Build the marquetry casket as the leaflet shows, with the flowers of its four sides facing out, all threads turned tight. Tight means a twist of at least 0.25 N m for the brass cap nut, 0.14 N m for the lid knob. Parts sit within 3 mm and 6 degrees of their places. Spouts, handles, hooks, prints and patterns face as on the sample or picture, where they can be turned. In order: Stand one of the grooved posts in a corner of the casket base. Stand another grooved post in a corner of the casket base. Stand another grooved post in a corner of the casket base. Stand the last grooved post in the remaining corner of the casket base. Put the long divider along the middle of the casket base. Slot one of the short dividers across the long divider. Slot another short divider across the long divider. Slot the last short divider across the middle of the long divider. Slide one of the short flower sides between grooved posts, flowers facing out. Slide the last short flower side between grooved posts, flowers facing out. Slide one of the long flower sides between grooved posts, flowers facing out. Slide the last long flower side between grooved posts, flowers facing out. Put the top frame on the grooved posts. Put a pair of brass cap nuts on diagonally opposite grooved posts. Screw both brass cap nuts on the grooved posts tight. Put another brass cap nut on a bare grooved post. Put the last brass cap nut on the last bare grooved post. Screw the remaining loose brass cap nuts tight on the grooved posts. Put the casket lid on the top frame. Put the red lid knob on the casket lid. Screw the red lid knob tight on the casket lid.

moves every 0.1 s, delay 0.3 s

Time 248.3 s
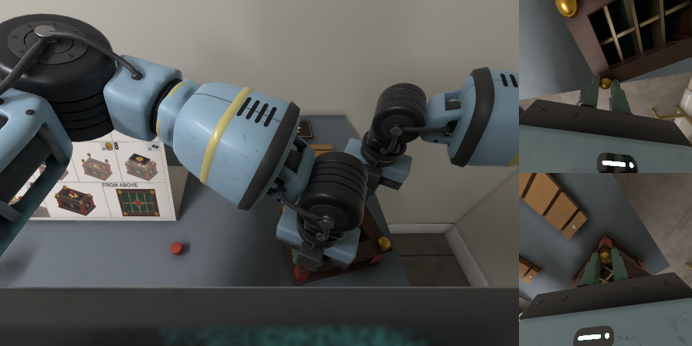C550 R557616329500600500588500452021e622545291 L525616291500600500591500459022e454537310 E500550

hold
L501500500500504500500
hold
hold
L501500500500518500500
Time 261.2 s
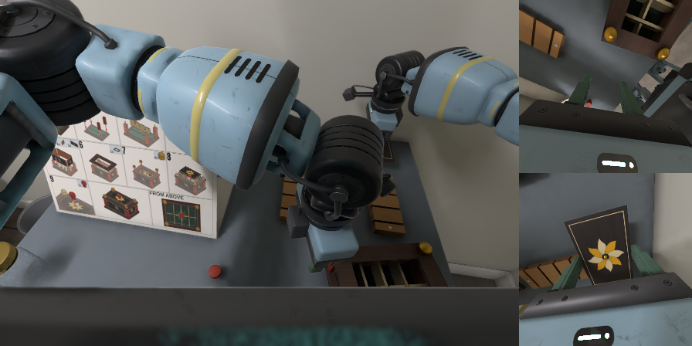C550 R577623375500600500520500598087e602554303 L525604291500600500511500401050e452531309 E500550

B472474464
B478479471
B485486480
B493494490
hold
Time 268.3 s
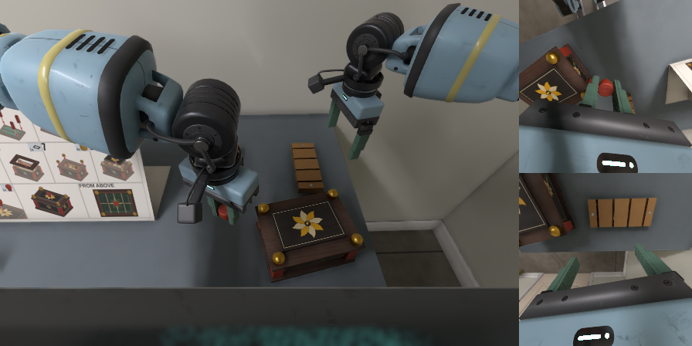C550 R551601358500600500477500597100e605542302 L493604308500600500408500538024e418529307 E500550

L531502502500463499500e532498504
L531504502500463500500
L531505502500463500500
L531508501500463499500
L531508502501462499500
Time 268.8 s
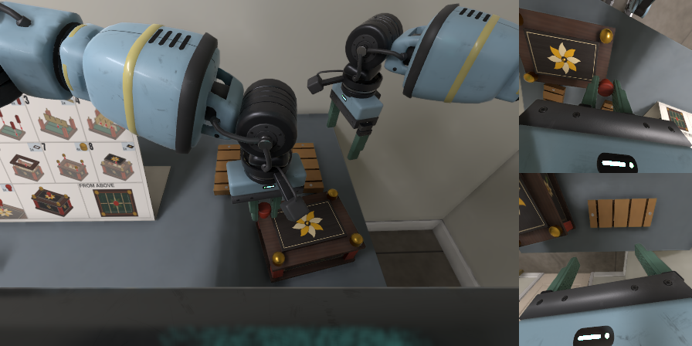C550 R550601358500600500477500597100e605542302 L510605309500600500405500470024e436527309 E500550

L530509502501462500500
L529510502501465500500
L520511501500475500500
L511510500500486500500
L504506500
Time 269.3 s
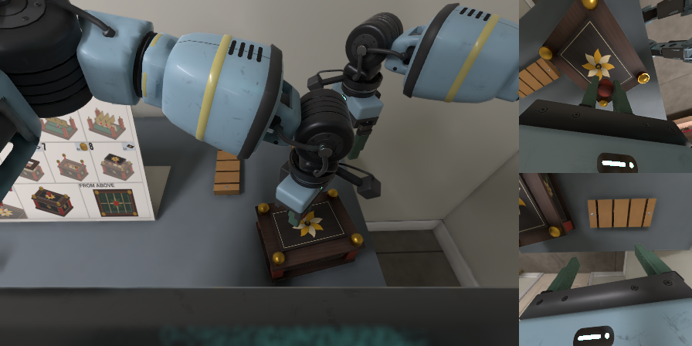C550 R550601358500600500477500597100e604542302 L526609310500600500445500416024e453529309 E500550

hold
L499500500500500499500
hold
L500500500500500500500
L500500501
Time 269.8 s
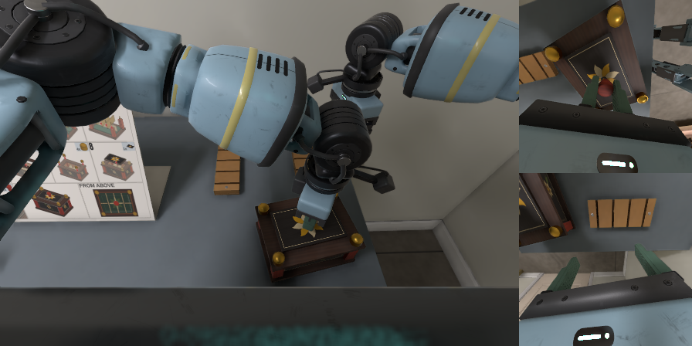C550 R550601358500600500477500597100e604542302 L529612310500600500456500410024e456531309 E500550

L498502502
L497504503
L498505502
L500505501
L501505500
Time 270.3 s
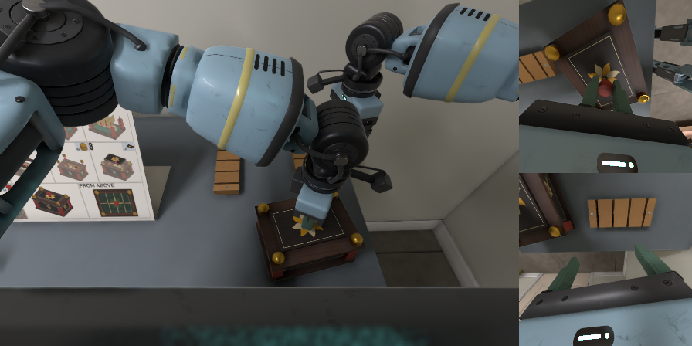C550 R550601358500600500477500597100e604542302 L529613311500600500457500410024e456531309 E500550

L502505500
L501505500
L499504500
hold
L499502500
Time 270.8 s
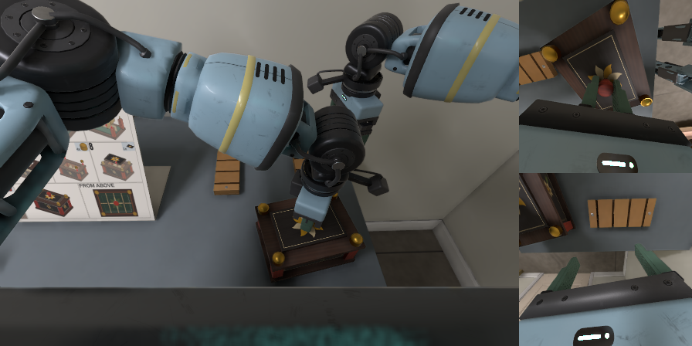C550 R550601358500600500477500597100e604542302 L529616311500600500456500410024e456533309 E500550

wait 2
L500502500500524500500
L500502500500549501500
L500502501500558501500
L500503501499559501500
L500503500499560501500
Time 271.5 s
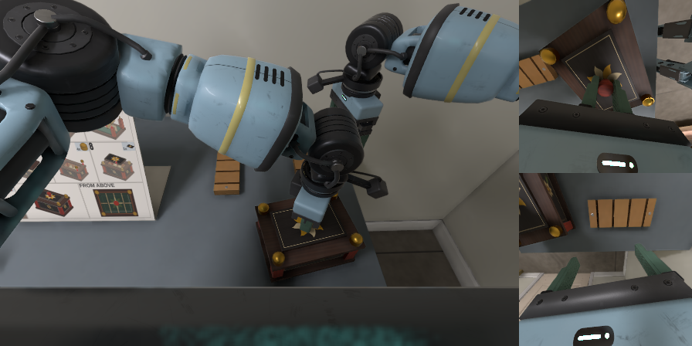C550 R550601358500600500477500597100e605542302 L529616311500600500437500423024e456535310 E500550

L500503500500560501500
L500503500500560501500
L500503500499560501500e501504500
L500503500500560502500
L500503500500560502500
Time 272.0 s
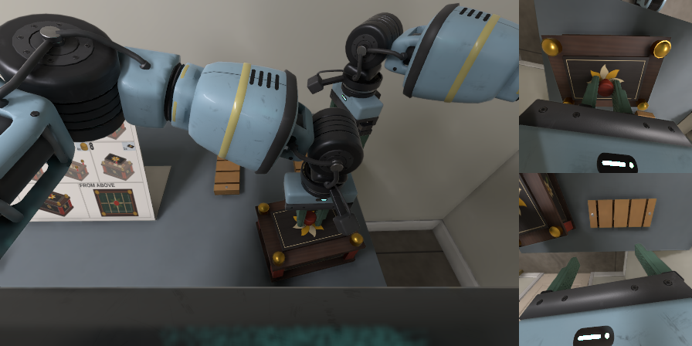C550 R550601358500600500477500597100e605542302 L529616311501600500402501521024e454538310 E500550

L499503500500560501500
L499503500500560501500
L499503500500560501500
L499503500500560501500
L499503500500560501500
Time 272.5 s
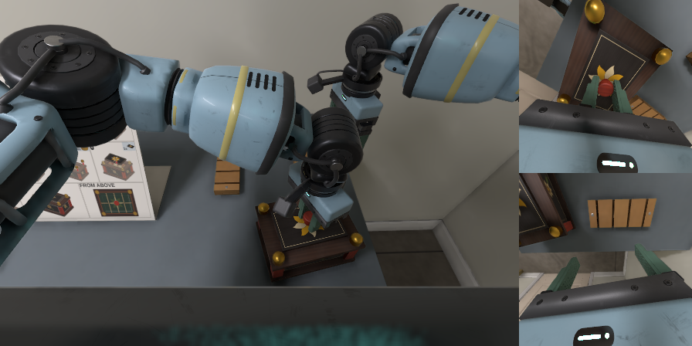C550 R550601358500600500477500597100e604542302 L529616311501600500474501597024e454541311 E500550

L499503499500559501500
L499503499500559501500e501501500
L499503499500560501500
L499503500500560501500
L499503500500560501500
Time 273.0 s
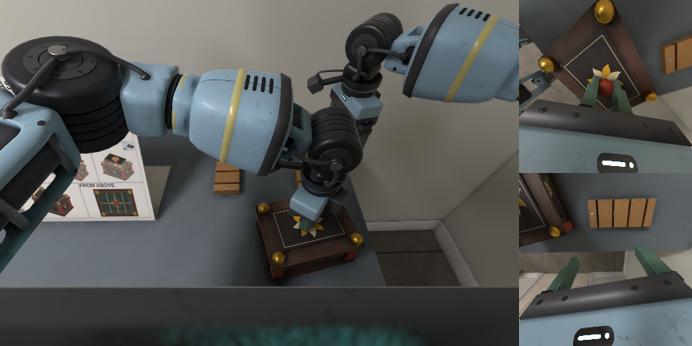C550 R550601358500600500477500597100e604542302 L529616311501600500574500567024e453542311 E500550

L499503500500560501500
L499503500500560501500
L499503500500560501500
L499503500500556501500
L498503500500535501500
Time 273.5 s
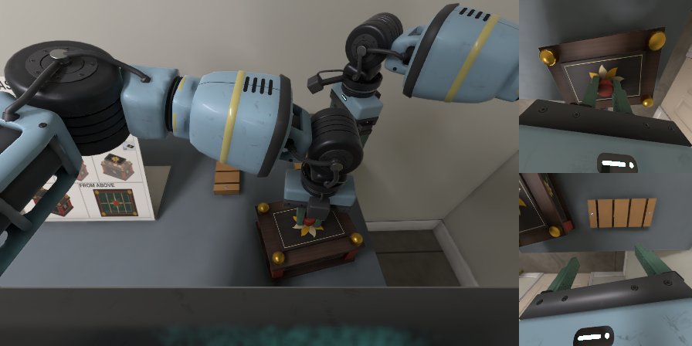C550 R550601358500600500477500597100e604542302 L529616311501600500593499464024e453544311 E500550

L498503500500513501500
L499503500500503501500
L499503500
hold
L499503500500500501510
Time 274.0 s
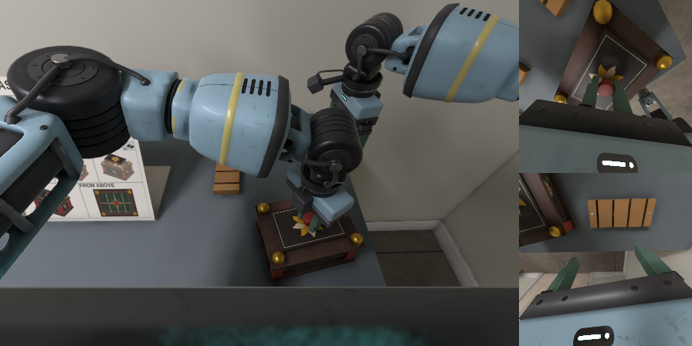C550 R550601358500600500477500597100e604542302 L529616311501600500553500415024e453545311 E500550

hold
hold
hold
L500500500500496500500
L500500500500476500500e501495500
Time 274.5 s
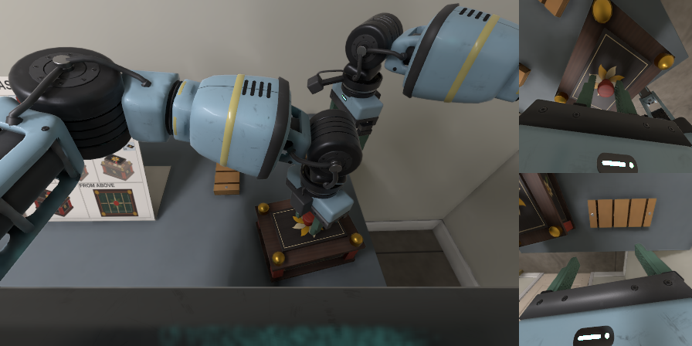C550 R550601358500600500477500597100e604542302 L529616311500600500553500415034e453545311 E500550

L500499500500454500500
L500499500501443500500
L500499500501441500500
L500499500500441500500
L500499500500441500500
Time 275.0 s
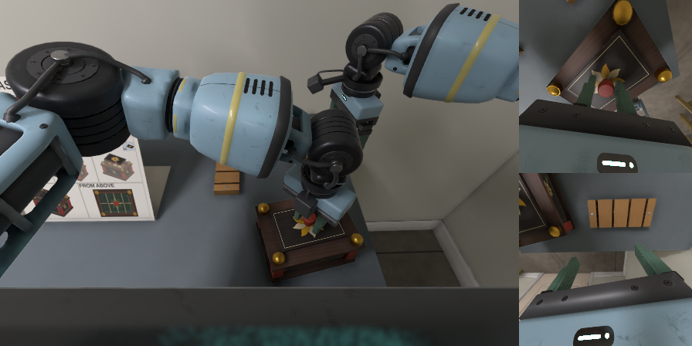C550 R550601358500600500477500597100e605542302 L529616311500600500585500447034e453543311 E500550

L500498500501441500500
L500499500501441500500
L501499500501441499500
L500499500501441499500e501494499
L500499500500441499500
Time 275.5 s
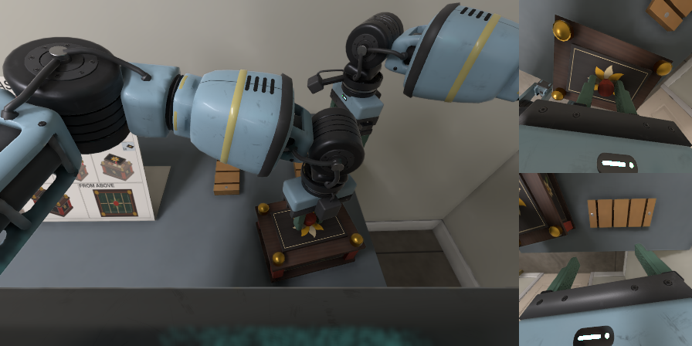C550 R550601358500600500477500597100e605542302 L529615311500600500586500552034e454542311 E500550

L500499500500441500500
L500499500500440500500
L500498500501441500500
L500499500501441500500
L500499500500441500500e502492499
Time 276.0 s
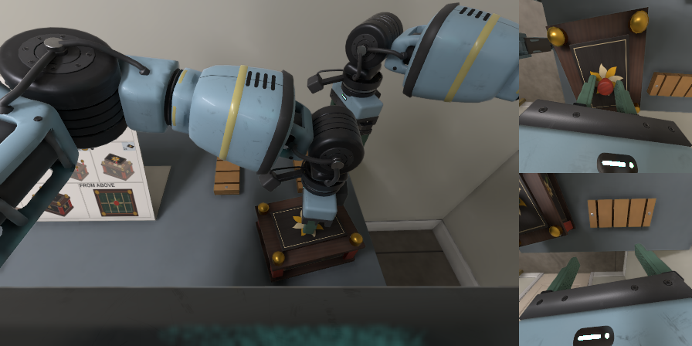C550 R550601358500600500477500597100e604542302 L529615311500600500493500600034e454540310 E500550

L500499500500441499500
L500498500501441500500
L500499500501441500500
L500499500501441500500
L500499500500441500500
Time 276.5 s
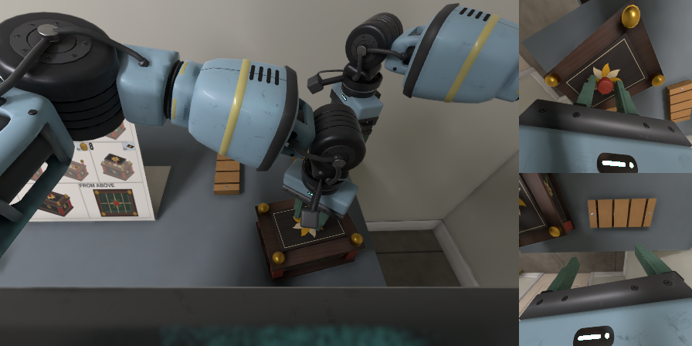C550 R550601358500600500477500597100e604542302 L529614311500600500408500539034e455536310 E500550

L500499500500441499500
L500499500500441499500
L500498500500445500488
L501499500500465500500
L500500500500487500500
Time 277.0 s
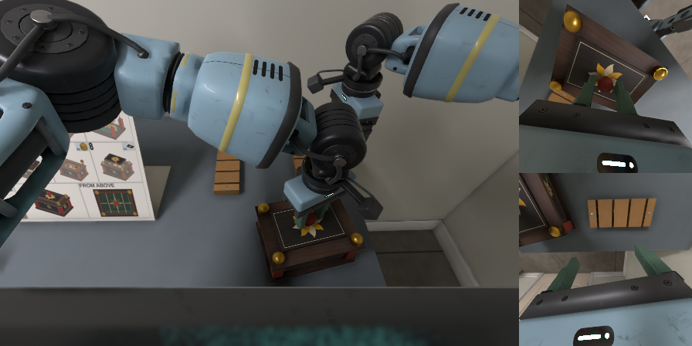C550 R550601358500600500477500597100e604542302 L529614311500600500423500436034e455532309 E500550

hold
L500500500500504500500
L500500500500524500500
L500501500500547500500e499503501
L500501500500557501500
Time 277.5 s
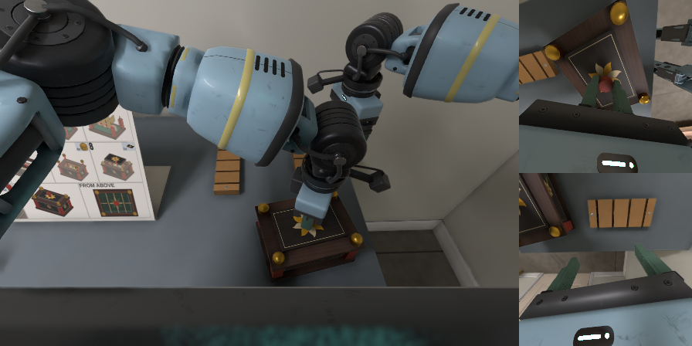C550 R550601358500600500477500597100e604542302 L529613311500600500456500410025e456531309 E500550

L500501500500559501500
L500501500499559500500
L500501500499559500500
L500501500500559501500
L499501500500559501500
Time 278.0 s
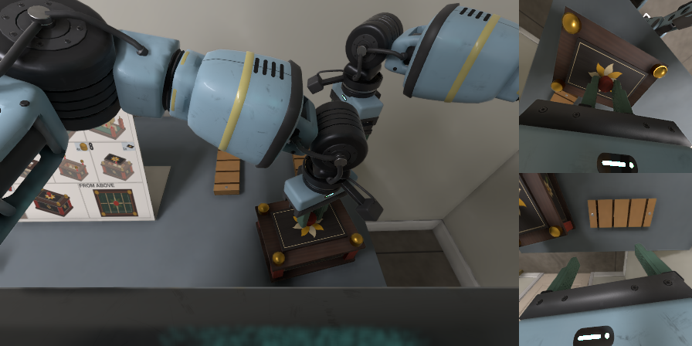C550 R550601358500600500477500597100e605542302 L529613311500600500403500478025e455534310 E500550

L499501500499559501500
L499501500499560501500
L500501500499560500500
L500501500500559500500e499502500
L500501500500559500500
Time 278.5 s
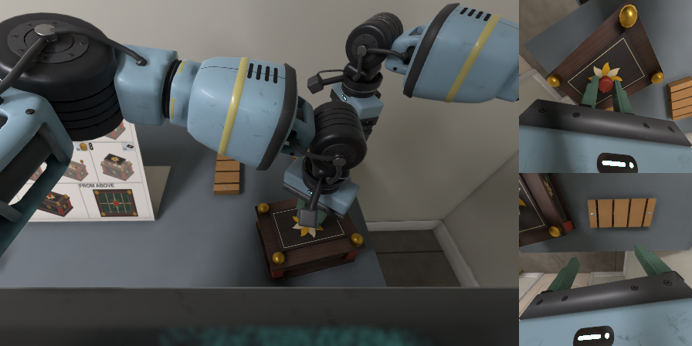C550 R550601358500600500477500597100e605542302 L529613311500600500436500577025e454538310 E500550

L500501500499559501500
L500501500499559501500
L500501500499559500500
L500501500499559500500
L500501500499559500500
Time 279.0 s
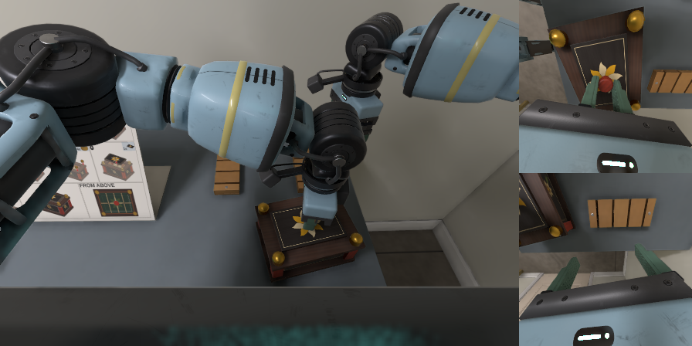C550 R550601358500600500477500597100e604542302 L529613311500600500539500592025e454540311 E500550

L500501500499559501500
L500501500499559501500e501501500
L500501500499560501500
L500501500499560500500
L500501500500559500500
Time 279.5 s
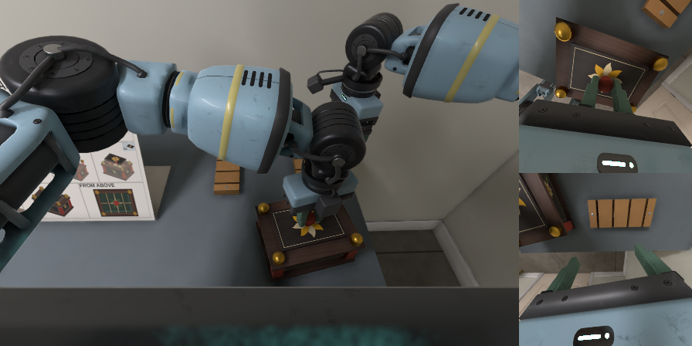C550 R550601358500600500477500597100e604542302 L529613311500600500600500507025e453542311 E500550

L500501500500555500500
L500501500500535501500
hold
L500501500500502500500
hold
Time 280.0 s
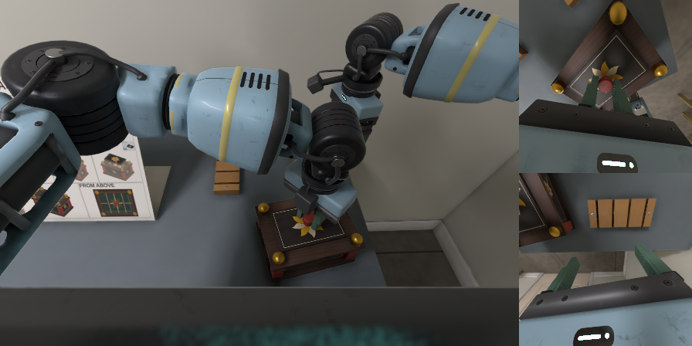C550 R550601358500600500477500597100e605542302 L529613311501600500557500418025e453544311 E500550

hold
L500501500500499500509
hold
hold
hold
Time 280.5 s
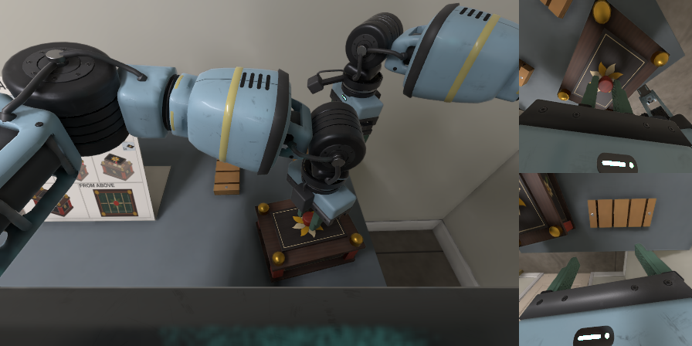C550 R550601358500600500477500597100e605542302 L529613311500600500552500415025e452544311 E500550

L500500500500496500500
L500500500500476500500
L500500500500454500500e502495500
L500500500500443500500
L501500500501441500500
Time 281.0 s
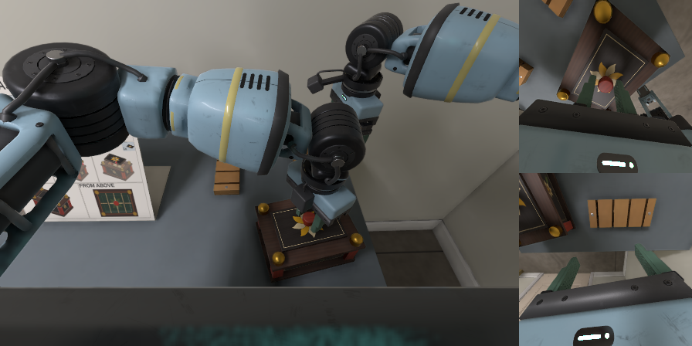C550 R550601358500600500477500597100e605542302 L529614311500600500558500419034e452544311 E500550

L501499500501441500500
L500499500500441500500
L500500500500441499500
L500501500501441499500
L500500500501441500500
